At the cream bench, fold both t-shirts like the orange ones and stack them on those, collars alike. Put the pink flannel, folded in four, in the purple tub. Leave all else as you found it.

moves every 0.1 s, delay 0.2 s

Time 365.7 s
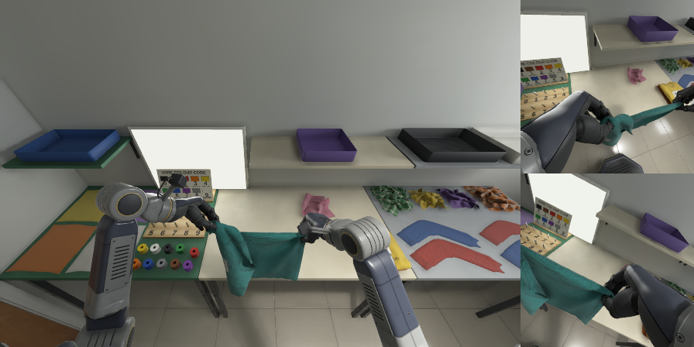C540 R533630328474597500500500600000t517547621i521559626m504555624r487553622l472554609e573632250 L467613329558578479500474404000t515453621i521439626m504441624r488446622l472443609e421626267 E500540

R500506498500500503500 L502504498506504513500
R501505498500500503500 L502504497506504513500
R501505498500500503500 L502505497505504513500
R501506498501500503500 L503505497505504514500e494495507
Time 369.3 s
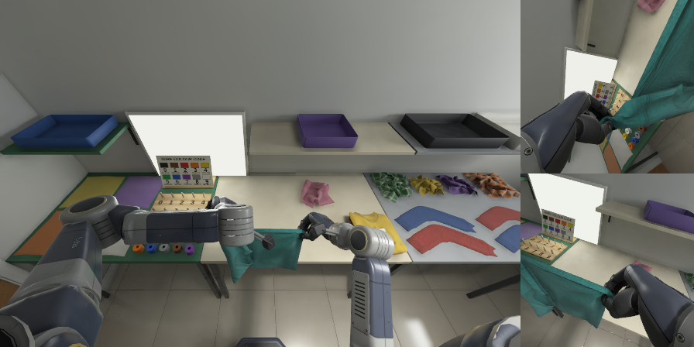C546 R534641327458591500500500600000t517547621i521559626m504555624r487553622l472554609e546633234 L467623327443582503483491402000t515452621i521439626m504441624r488446622l472443609e414584304 E500546

hold
hold
hold
hold
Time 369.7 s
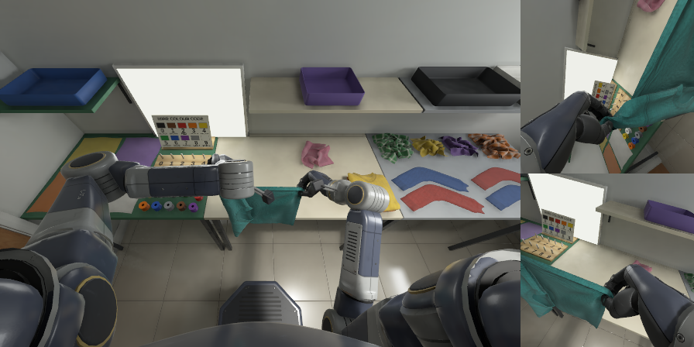C555 R534638329458591500500500600000t517547621i521559626m504555624r487553622l472554609e546630237 L467620330443582503483491402000t515452621i521439626m504441624r488446622l472443609e414581307 E500555

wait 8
L500500499500500498500e497496500
R500499499500500499500 L499500500499499496500e493493499
R500498499499500499500 L498499502499498493500e488490497
R500499500499500498500 L498499503499497490500e483490494
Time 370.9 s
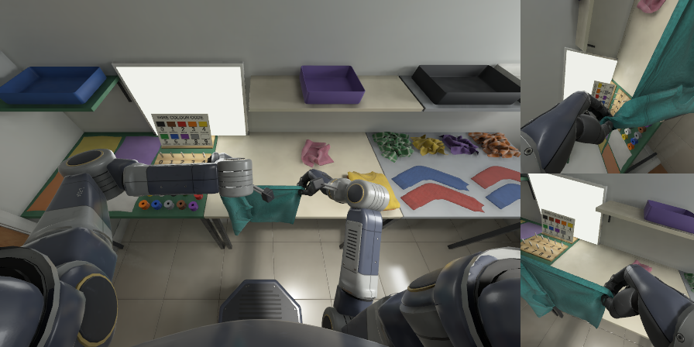C555 R534637330458591500500500600000t517547621i521559626m504555624r487553622l472554609e546630237 L467620330444583503483492402000t515452621i521439626m504441624r488446622l472443609e414580307 E500555

R500499500499500498500 L498501502498496487500e481490491
R499499499499500497500 L498501503498496485500
R499499499499500497500 L498500503498496485500
R500498499499500497500 L498501503498496484500
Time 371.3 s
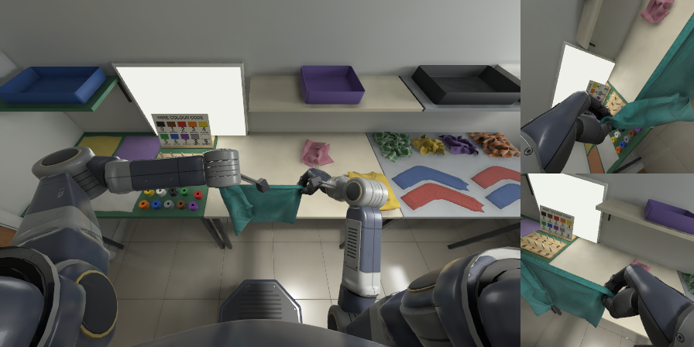C555 R534637330461592499501502600000t517547621i521559626m504555624r487553622l472554609e550630238 L467621331459591498486491401000t515452621i521439626m504441624r488446622l472443609e407576305 E500555

R500498500498500498500 L497501503499496484500
R499498500498500498500 L497501503499496485500
R500499499499500497500 L498501503499496485500
R500499499499500497500 L498501504499495485500
